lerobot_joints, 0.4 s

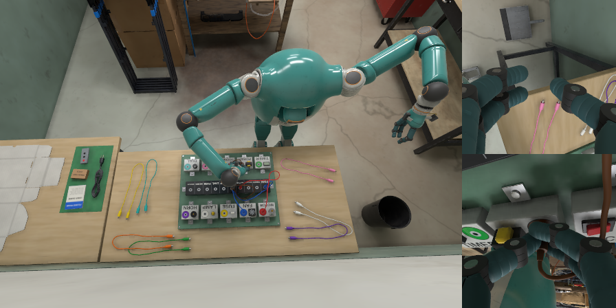R joints 79 81 -66 103 -59 92 -37, 362 -275 882, -51 26 -82, -28 -95 -14, 0, tips 0 -7 143, 12 -1 144, -12 14 147. L joints 96 139 -64 133 115 -72 -169, 319 431 1064, 33 -1 -94, 93 -16 33, 21, tips 0 19 146, 12 -18 147, -12 -18 147. Torso joints 432. Base. Camera 730 -334 1951, -38 1 -93, 4 100 -1
{"right_j1.pos": 78.7, "right_j2.pos": 80.7, "right_j3.pos": -66.3, "right_j4.pos": 103.4, "right_j5.pos": -59.0, "right_j6.pos": 92.0, "right_j7.pos": -37.4, "right_grip.pos": 0, "right_thumb_x.pos": 0.0, "right_thumb_y.pos": -6.7, "right_thumb_z.pos": 142.8, "right_index_x.pos": 11.5, "right_index_y.pos": -1.2, "right_index_z.pos": 143.6, "right_middle_x.pos": -11.5, "right_middle_y.pos": 13.8, "right_middle_z.pos": 147.2, "left_j1.pos": 95.8, "left_j2.pos": 139.5, "left_j3.pos": -63.8, "left_j4.pos": 133.0, "left_j5.pos": 114.6, "left_j6.pos": -72.4, "left_j7.pos": -168.6, "left_grip.pos": 16, "left_thumb_x.pos": 0.0, "left_thumb_y.pos": 19.4, "left_thumb_z.pos": 145.6, "left_index_x.pos": 11.5, "left_index_y.pos": -18.4, "left_index_z.pos": 146.5, "left_middle_x.pos": -11.5, "left_middle_y.pos": -18.1, "left_middle_z.pos": 146.7, "t1.pos": 432.4, "forward.pos": 0.0, "left.pos": 0.0, "turn_left.pos": 0.0}

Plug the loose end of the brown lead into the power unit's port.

{"right_j1.pos": 78.7, "right_j2.pos": 80.7, "right_j3.pos": -66.3, "right_j4.pos": 103.4, "right_j5.pos": -59.0, "right_j6.pos": 91.9, "right_j7.pos": -37.4, "right_grip.pos": 17, "right_thumb_x.pos": 0.0, "right_thumb_y.pos": -20.4, "right_thumb_z.pos": 146.1, "right_index_x.pos": 11.5, "right_index_y.pos": 17.9, "right_index_z.pos": 146.6, "right_middle_x.pos": -11.5, "right_middle_y.pos": 18.5, "right_middle_z.pos": 146.3, "left_j1.pos": 95.8, "left_j2.pos": 139.4, "left_j3.pos": -63.8, "left_j4.pos": 133.0, "left_j5.pos": 114.7, "left_j6.pos": -72.4, "left_j7.pos": -168.6, "left_grip.pos": 16, "left_thumb_x.pos": 0.0, "left_thumb_y.pos": 19.3, "left_thumb_z.pos": 145.7, "left_index_x.pos": 11.5, "left_index_y.pos": -18.5, "left_index_z.pos": 147.0, "left_middle_x.pos": -11.5, "left_middle_y.pos": -18.0, "left_middle_z.pos": 147.3, "t1.pos": 432.2, "forward.pos": 0.0, "left.pos": 0.0, "turn_left.pos": 0.0}
